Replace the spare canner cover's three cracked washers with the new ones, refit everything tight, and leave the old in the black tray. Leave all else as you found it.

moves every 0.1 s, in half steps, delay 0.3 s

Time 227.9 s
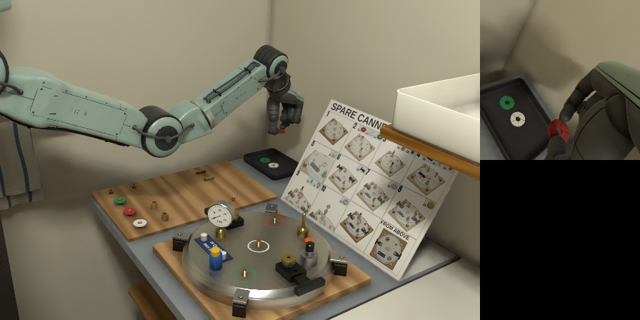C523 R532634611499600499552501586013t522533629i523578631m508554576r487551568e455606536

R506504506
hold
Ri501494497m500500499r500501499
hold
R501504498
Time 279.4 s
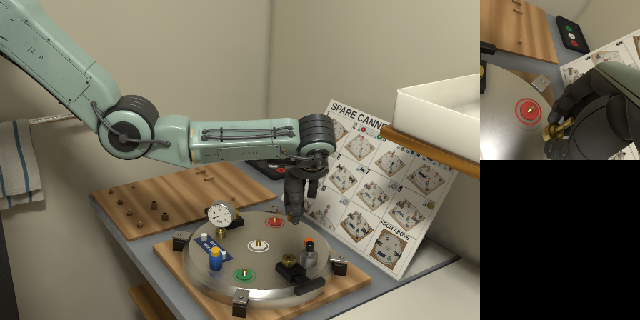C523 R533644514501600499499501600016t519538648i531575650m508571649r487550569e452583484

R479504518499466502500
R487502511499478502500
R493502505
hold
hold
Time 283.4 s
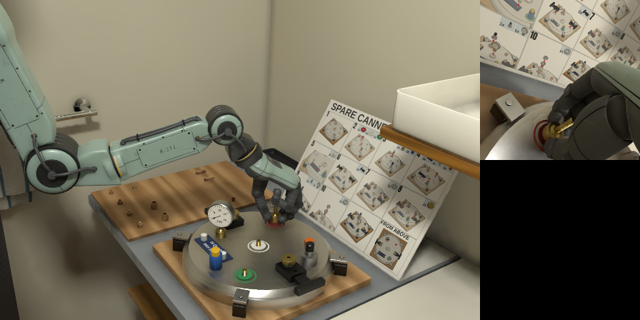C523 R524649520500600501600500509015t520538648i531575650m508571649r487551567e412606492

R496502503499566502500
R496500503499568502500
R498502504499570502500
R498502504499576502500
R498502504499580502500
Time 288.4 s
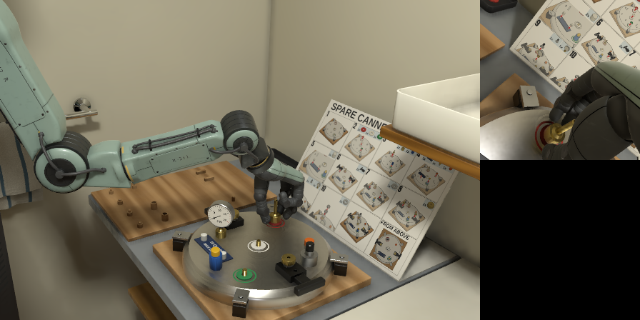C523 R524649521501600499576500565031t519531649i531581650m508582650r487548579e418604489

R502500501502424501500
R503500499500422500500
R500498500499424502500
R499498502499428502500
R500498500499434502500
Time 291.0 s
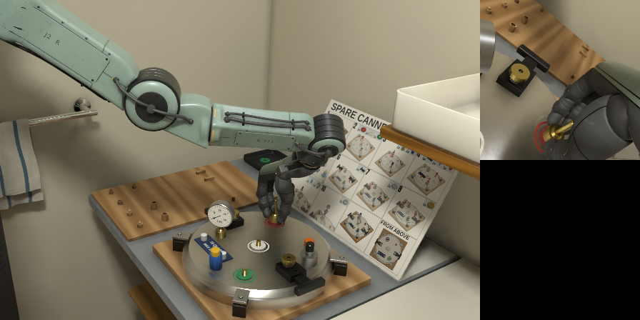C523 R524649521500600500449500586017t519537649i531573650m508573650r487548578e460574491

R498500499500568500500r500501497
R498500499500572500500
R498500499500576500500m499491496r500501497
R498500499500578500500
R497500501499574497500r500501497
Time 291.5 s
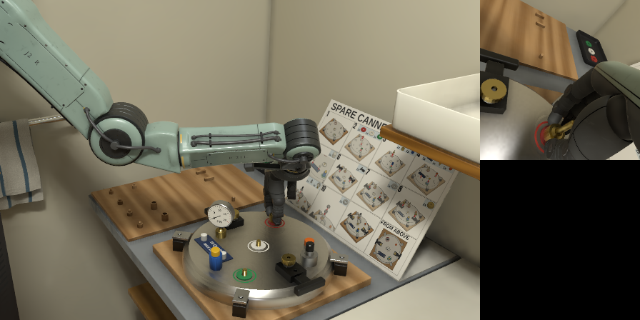C523 R524649521500600500500500600016t519538648i531573650m508573650r487549572e444590487

R497500501499570497500
R498500499498568499500
R500500500500564500500r500501499
R497500501500562500500
R497500501498562499500
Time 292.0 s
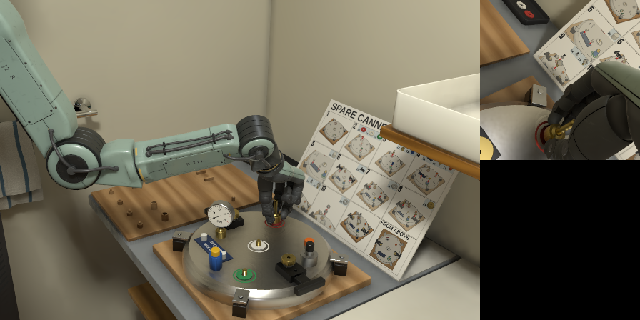C523 R524649521500600500565500576016t519538648i531573650m508572650r487550568e423602488

R499500502498562499500
R499500502498560499500
R497500501497560501500
R499500502497562501500
R499500502497562501500
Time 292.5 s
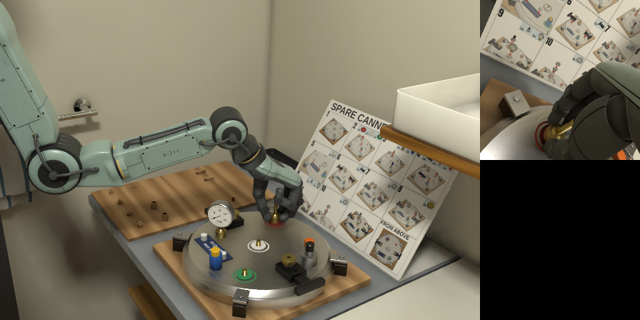C523 R524649521500600501597500526016t519538648i531573650m508572650r487551567e413606491

R499500502498562499500
R499500502499566502500
R499500502499570502500
R499500502497572501500
R499500502497576501500
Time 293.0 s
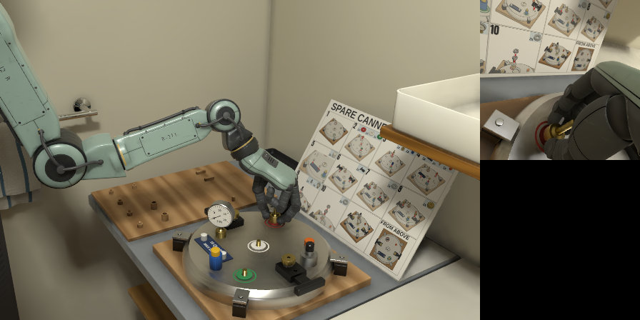C523 R524649521500600501595500468016t519538648i531574650m508572650r487551567e413605497

R499500502499580502500
R499500502499580502500
R500500500498578504500
R500500500498574504500
R500500500499570502500
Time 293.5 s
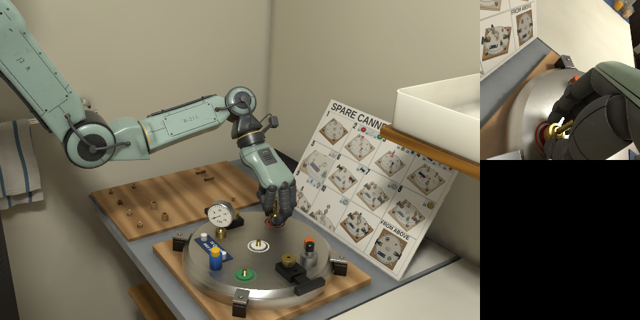C523 R524649521501600501551500414016t519538648i531574650m508572650r487551567e427598507

R500500500502564501500
R500500500502556501500
R500500500499550502500
R500500500499542502500
R498500499502530501500
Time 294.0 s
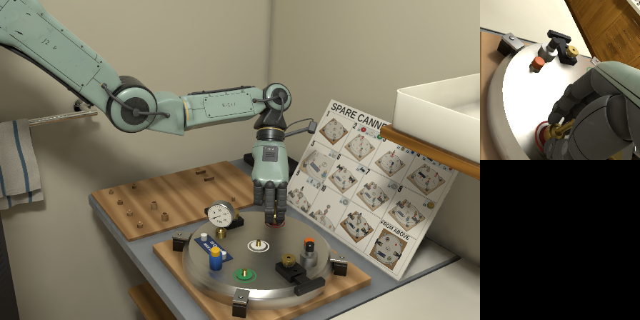C523 R524649521501600500485500401016t519538648i531573650m508572650r487551567e446582516

R498500499502518501500
hold
hold
R498500499500500500500
hold
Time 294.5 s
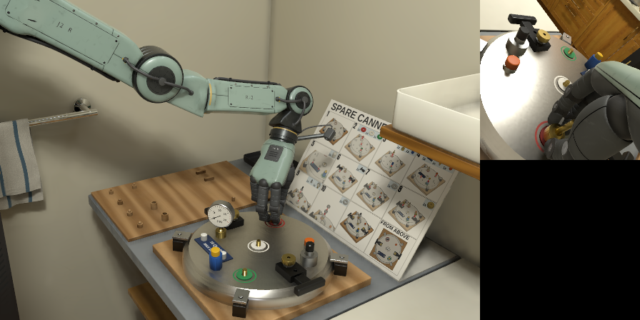C523 R524649521500600500452500412016t519537648i531573650m508572649r487551567e459567518

Rm500493497
Rt501508498i500496499m500497499
R500500500500498500500t500499500i500501500m499500500
R500500500500496500500m500501500
R500500500500492500500
R500500500500484500500t500500499i500501500m500501500
R500500500500472500500t500499500i500502500m500502500
R500500500500458500500t500495500i500506500m500506500r500499501
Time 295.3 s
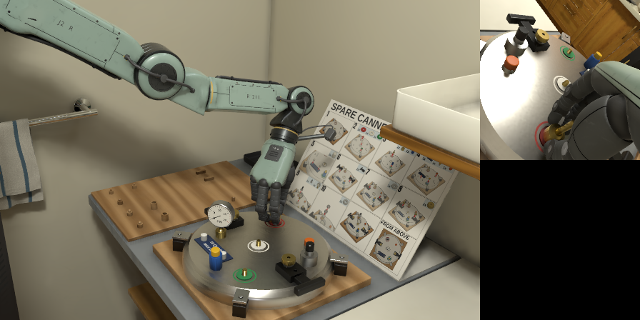C523 R524649521500600500453500412019t519535649i531575650m507573650r487551567e459567518

R498500499501448498500t500494500m501507500r500498506
R498500499501442498500t500497500r500497508
R497500501498436499500r500498508
R500500500498432499500t500501500r500500506
R500502500501428498500r500500504
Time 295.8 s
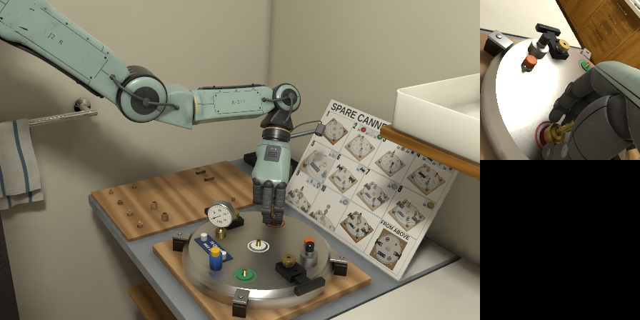C523 R524649521500600501482501402029t519531648i531580650m508579650r487550569e448580516

R498502499501422498500
R499500497499418497500
R499500497501420498500
R500502500500424500500
R500502500501428498500
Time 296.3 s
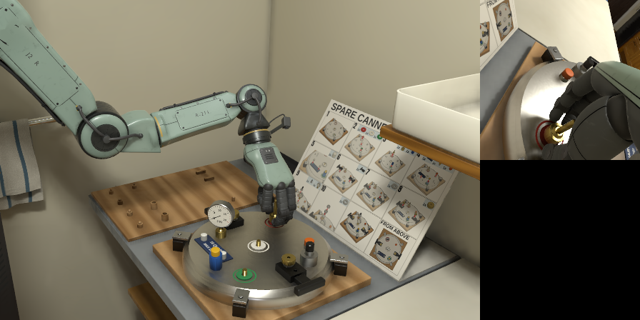C523 R523649521499600500547501412031t519531648i531581650m508581650r487548579e428597508

R501500498501432498500
R500500500501436498500
R502500501503438499500
R500502500502438501500
R503502499502438501500
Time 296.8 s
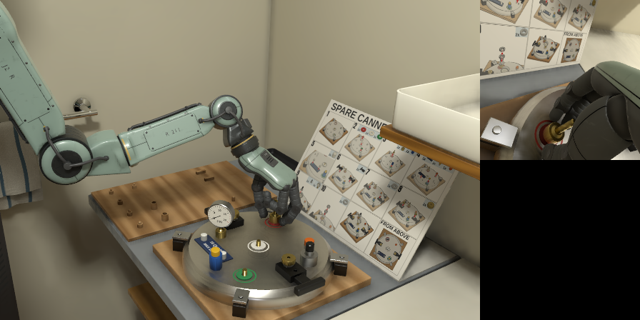C523 R523649521500600499591500459031t519531648i531581650m508581650r487548579e414605497

R503500499502440501500
R500500500503440499500
R500500500502438501500
R500500500500438500500
R503500499500438500500
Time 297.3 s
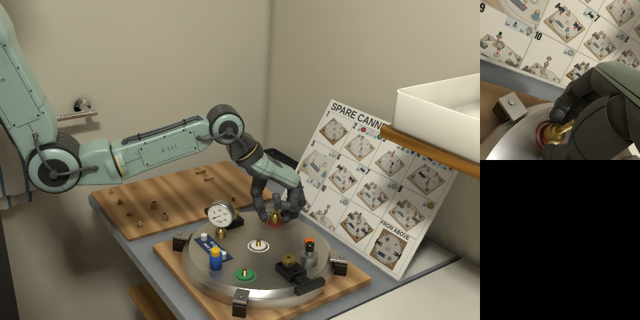C523 R524649521500600499597500523031t519531648i531581650m508581650r487548579e413606492

R501502498502436501500
R503500499502432501500
R502500501501428503500
R500500500499424502500
R500498500499422502500
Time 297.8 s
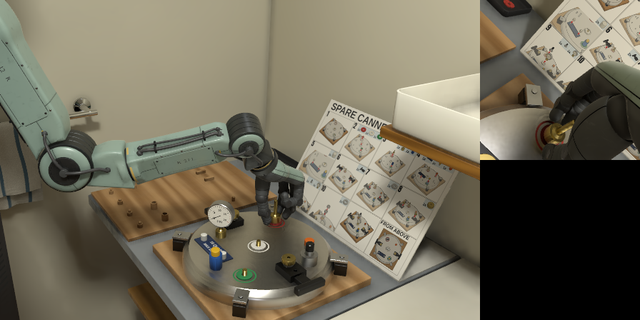C523 R524649521501600500568500574031t519531648i531581650m508581650r487548579e422603488

R500498500501422503500
R502498501501428503500
R500498500499432502500
R499498502499436502500
R499498502500442500500
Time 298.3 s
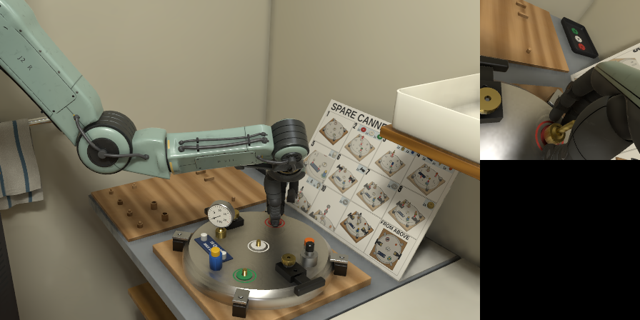C523 R524649521501600500502500600031t519531648i531581650m508581650r487548579e442591487

R500498500500452500500
R500498500499466502500
R500498500500480500500
hold
hold
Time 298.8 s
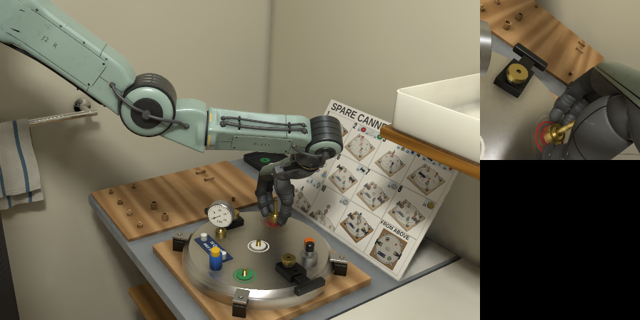C523 R524649521500600500447500585031t519531648i531581650m508581650r487548579e461573491

hold
Rt500503500i500497500m500496500
Rt500504500i500495500m500495500
Rt500504500i500495500m500495500
R500500500500502500500t500504500i500495500m500495500
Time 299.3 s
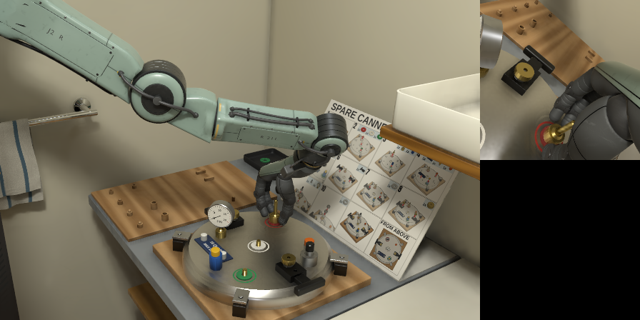C523 R524649521500600501440500580031t519531648i531581650m508581650r487548579e464569492

Ri500495500m500495500
R500500500500504500500t500498500i500495500m500495500
R500500500500506500500t500502499i500498499m500499499
R498500499500510500500t501510498i499496498m500497498r500501498
R501500498500520500500t502517496i498494498m499494497r500500496
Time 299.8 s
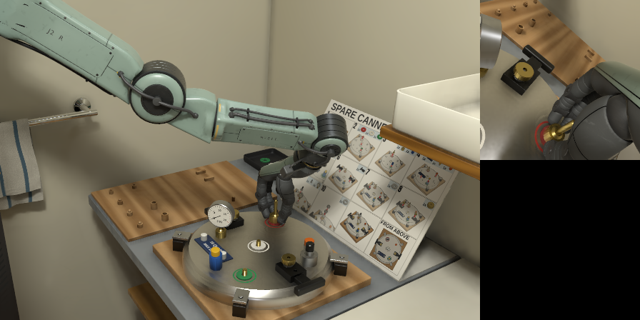C523 R524649521500600501441500581020t520535649i531574650m508574650r487548579e464569492

R501500498500532500500t502518495i498492498m499492497
R498500499500546500500t502517495i499491497r500500497
R497500501500556500500i499490497m500491497r500500497
R500500500500562500500r500500497
R500500500500568500500r500501497
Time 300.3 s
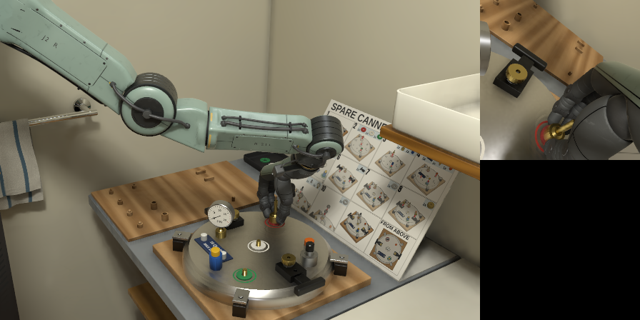C523 R524649521500600500455500589016t519538648i531574650m508573650r487548576e458576490

R498500499500574500500r500501497
R498500499500576500500
R498500499498576499500r500501497
R498500499499574497500
R498500499501570498500
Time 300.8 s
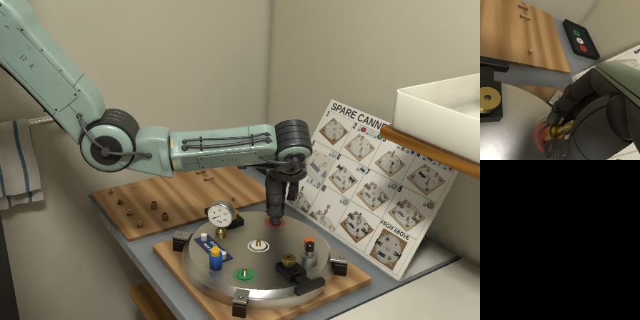C523 R524649521499600500515500599016t519537648i531573650m508572650r487549571e439593487

R497500501500566500500r500502499
R497502501498564499500
R497502501498562499500
R497500501498562499500
R498502499499562502500
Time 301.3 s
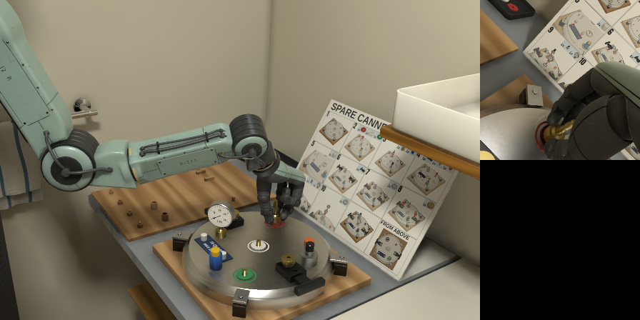C523 R524649521499600501574500567016t519537648i531573650m508573650r487551568e420604488

R498502499499560502500
R497500501497560501500
R497500501498562499500
R499502502498562499500
R499500502499562502500
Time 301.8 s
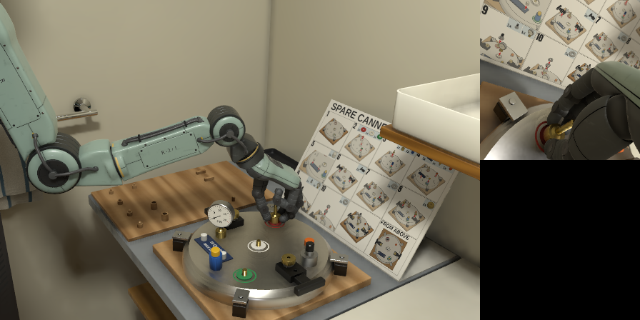C523 R524649521500600501599500514016t519537648i531573650m508572650r487552567e412606492

R499500502499564502500
R499502502499568502500
R499500502499574502500
R499500502499578502500t503516495m499491496
R499502502499578502500
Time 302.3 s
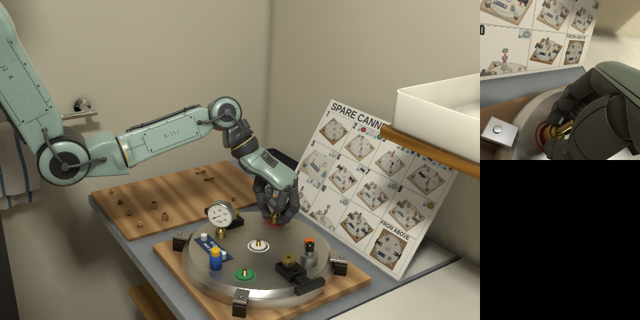C523 R524649521500600501590500456016t519537648i531573650m508572650r487552567e415605498

R499500502499580502500
R499500502499580502500
R499500502501574503500
R500500500502568501500
R500500500500564500500
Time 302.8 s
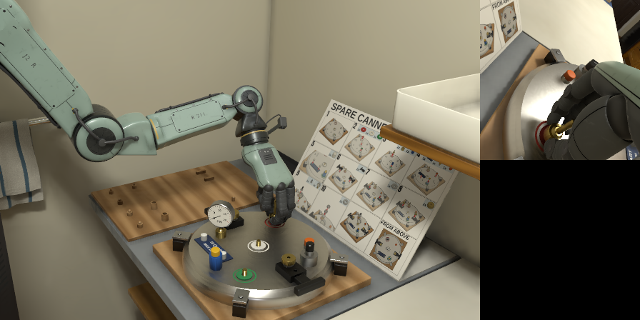C523 R524649521501600500537500407016t520537648i531573650m508572650r487552567e431595509

R500500500499558502500
R500500500501550503500
R500500500502540501500
R500500500502530501500
R500500500500518500500
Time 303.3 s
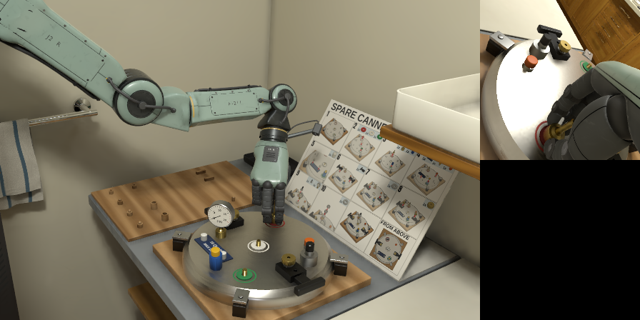C523 R524649521501600499474500403016t520537648i531573650m508572650r487552567e450578517

R497500501500508500500
hold
R500500500
hold
hold
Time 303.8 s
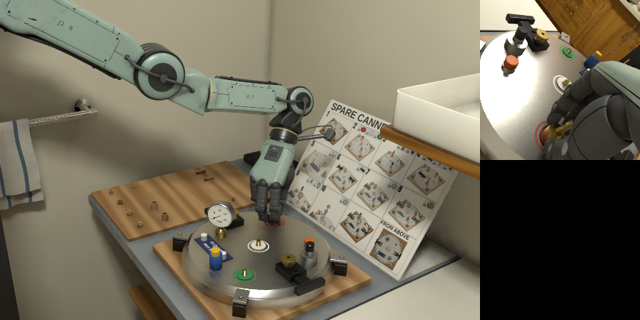C523 R524649521500600500451500413016t520537648i531573650m508571649r487552567e459567518

Rm500493497
R500500500500498500500t501508499i499496499m500497499
Rt500499500i500501500m500499500
R500500500500496500500m500501500
R500500500500490500500
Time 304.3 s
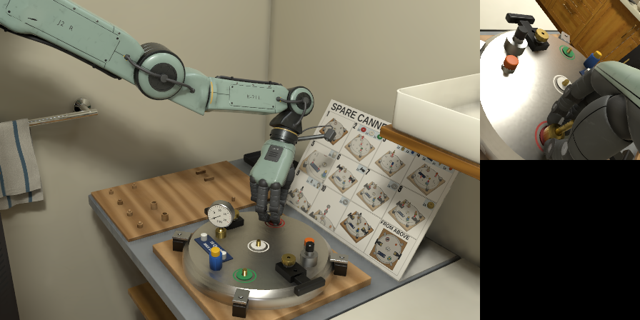C523 R524649521500600500452500412016t520537648i531573650m508571650r487552567e459567518

R500500500500478500500t500500499i500501500m500501500
R500500500500468500500t500499500i500502500m500502500
R499502502500456500500t500495500i500506500m500506500r500499501
R498500499501446498500t500493500i499507499m500509499r500498505
R498500499501438498500t500496501i499504500m500506500r500497508
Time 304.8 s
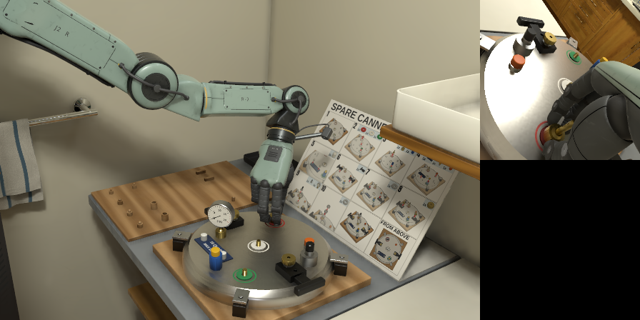C523 R524649521500600500460500408020t520535648i532575650m508573650r487552567e456571518

R498500499498432499500t499500500r500497508
R498500499498428499500r500499506
R498502499500424500500t500502500r500500504
R501502498501418498500
R501500498501418498500
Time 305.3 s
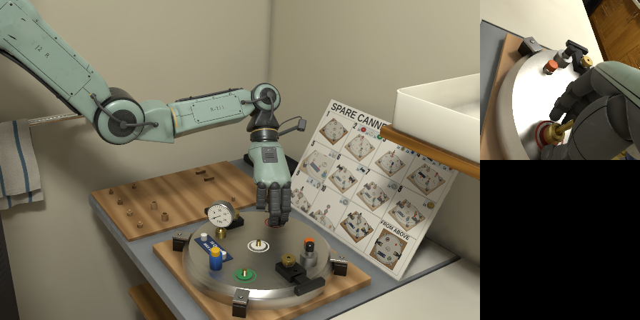C523 R524649521500600500512500401033t520529649i531582650m508582650r487549575e439589513

R499500497501422498500
R500500500501426498500
R500502500501430498500
R500502500501434498500
R501502498500436500500
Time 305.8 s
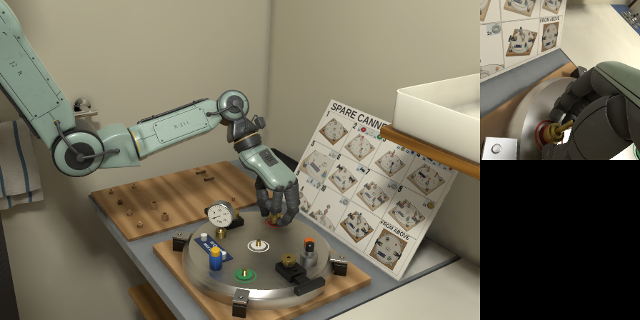C523 R523649521499600500581501441031t520531649i531581650m508582650r487549579e420602502

R503500499502438501500
R502500501503440499500
R500502500503438499500
R500502500502438501500
R503500499502440501500
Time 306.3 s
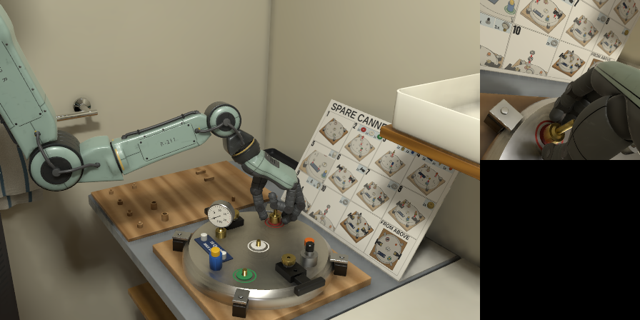C523 R524649521500600499600500500031t520531649i531581650m508582650r487549579e412606494

R503500499502440501500
R501500498502438501500
R500500500502436501500
R502500501502434501500
R502500501499430502500
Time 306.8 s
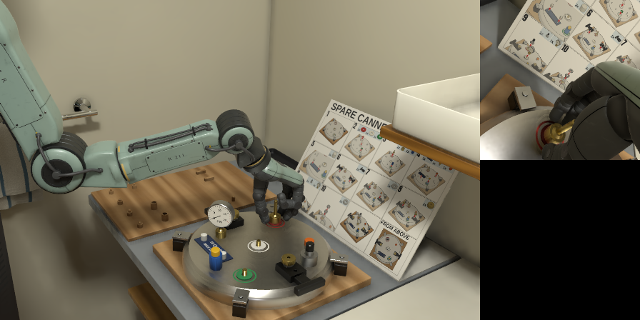C523 R524649521500600500583500555031t520531649i531581650m508582650r487549579e416605490

R501500498499426502500
R500500500501424503500
R502500501501422503500
R502498501502424501500
R500498500500430500500
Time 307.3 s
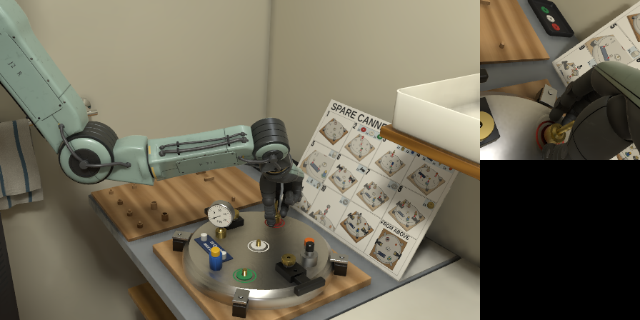C523 R524650521500600499532500595031t520531649i531581650m508582650r487549579e431598487

R500498500499436502500
R499498502499440502500
R499498502499446502500
R500498500499458502500
R500498500500472500500
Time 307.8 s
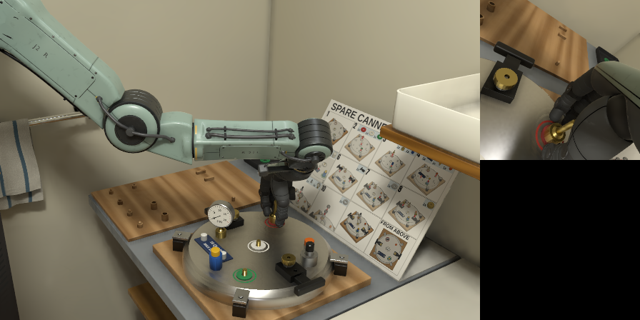C523 R524650521500600500466500594031t520531649i531581650m508582650r487549579e453582489

R498498499500486500500
hold
hold
hold
Rt500501500i500498500m501499500
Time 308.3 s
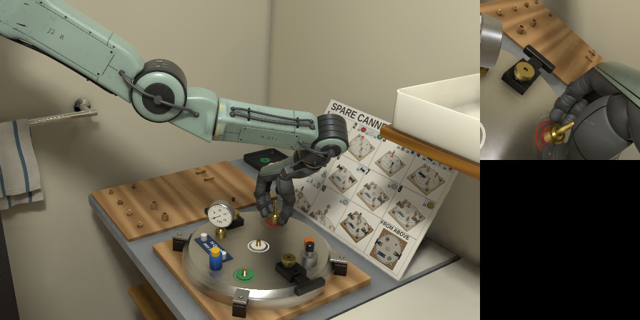C523 R524649521500600500440500580031t520531649i531581650m508582650r487549579e464569492

Rt500505500i500494500m501495500
R500500500m500495500
R500500500500502500500t500505500i500494500m500495500
Rt500499500i500494500m500495500
R499500502500502500500i500497500m500495500
R499500502500506500500i500499499m500495500
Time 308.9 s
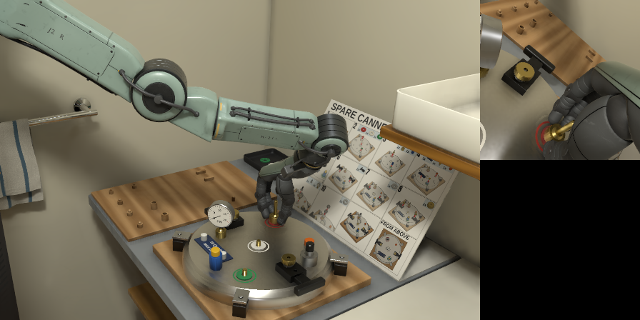C523 R524649521500600500440500580022t520535649i531576650m508577650r487549579e464568492

R500502500500510500500t500501500i500497499m500499500
R501502498500520500500t500509498i499494498m500498498r500500499
R501500498500532500500t501514496i499492498m499496497r500500496
R499500497500546500500t501514496i498492498m499494497
R500498500501554498500t502514497i498491498r500500496
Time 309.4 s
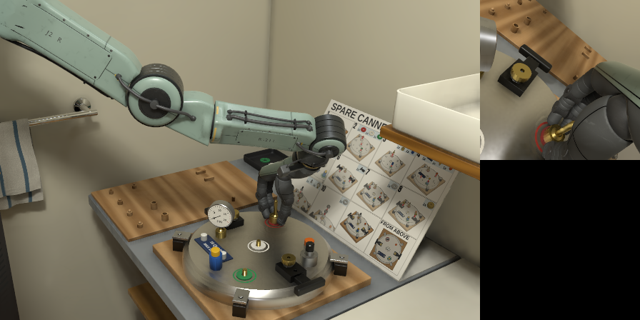C523 R524649521500600500446500584020t520534649i531573650m508572650r487549579e463571492

R500500500499560497500t503514496i498491497m500493497r500500497
R500500500500568500500t503516495i498490496m500492497r500500497
R500500500500572500500t503517495r500501497
R498500499501574498500r500501497
R498500499501576498500r500501497
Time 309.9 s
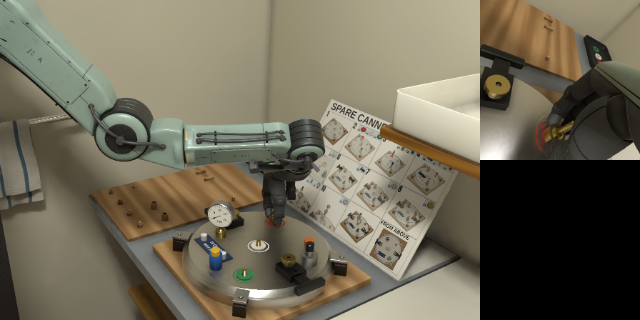C523 R524650521500600499492501600016t519536648i531572650m508572649r487549573e448587488

R498500499500574500500
R498500499498570499500r500501498
R498500499498568499500
R498500499500566500500
R498500499500562500500r500501499
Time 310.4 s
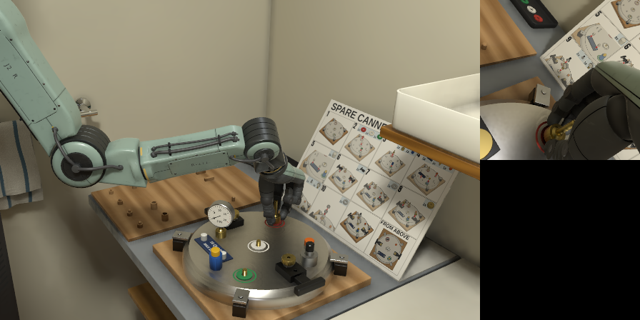C523 R524650521499600500559500581016t519537648i531572650m508572649r487550569e427601487

R497500501498560499500
R497500501498560499500
R497500501497560501500
R497500501497560501500
R497500501497560501500
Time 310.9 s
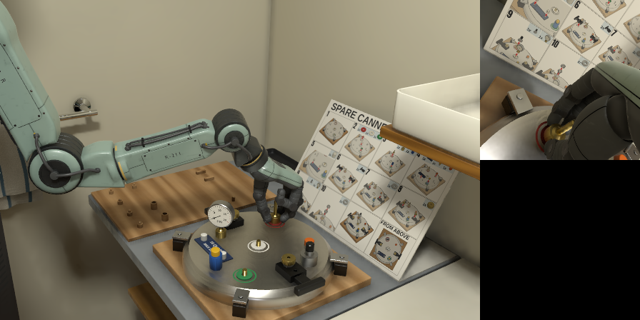C523 R524650521500600501594500533016t519537648i531572650m508572649r487552567e414606490

R497500501499560502500
R497500501499560502500
R497500501497566501500
R497500501497570501500
R499500502499572502500
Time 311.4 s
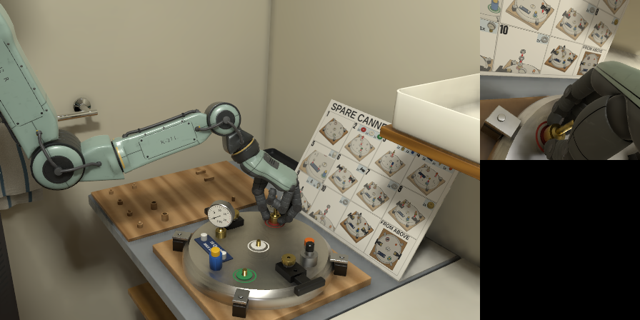C523 R524650521500600501597500476016t519537648i531572650m508572649r487552567e412606495

R499500502498576504500
R498500504498578504500
R498500504499580502500
R499500502499580502500
R499500502499576502500
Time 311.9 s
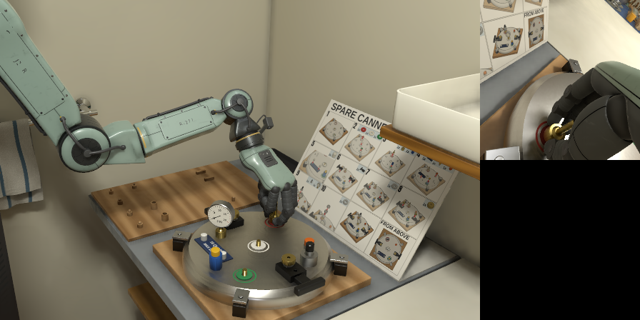C523 R524650521501600501566500425016t519537648i531572650m508572649r487552567e422601504

R499500502501570503500
R499500502501566503500
R499500502500558504500
R499500502501552503500
R499498502501544503500
